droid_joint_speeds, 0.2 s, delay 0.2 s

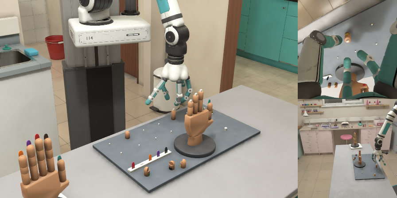R joints -30 34 121 0 24 -2, 437 217 103, 0 0 -100, 85 53 0, 44, tips 0 -30 146, 113 -37 129, 18 24 147, -18 24 146, -113 -37 129. Torso joints 792. Base. Camera 1578 -270 685, -86 29 -43, 32 95 1

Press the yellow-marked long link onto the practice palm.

[0.00, 0.24, -0.08, -0.02, -0.15, -0.01, 0.80, 0.000, 0.009, 0.000, 0.000, 0.000, 0.000, -0.007, -0.009, 0.000, 0.007, -0.010, 0.000, 0.000, 0.000, 0.000, 0.000, 0.000, 0.000, 0.00]
